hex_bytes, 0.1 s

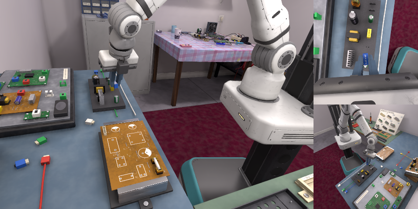R -120 275 596, -19 93 31, 85 0 53, 12. Camera 358, 5 51 86, 100 -9 0

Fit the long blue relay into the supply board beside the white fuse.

73579A7968C2801604FFB
